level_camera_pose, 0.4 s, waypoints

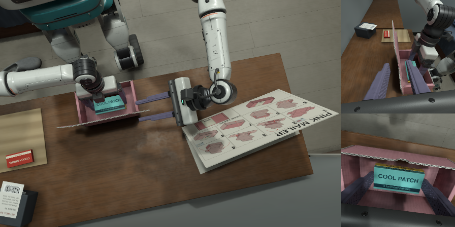R -235 962 190, 4 98 -17, 98 0 21, 113. L -85 771 130, -86 50 -10, -20 -16 97, 40. Camera 997, 0 99 15, 100 0 0
R441740297504598483598500521113 L479693282414550490480484597040

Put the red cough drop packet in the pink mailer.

R441741297504598483598500521125
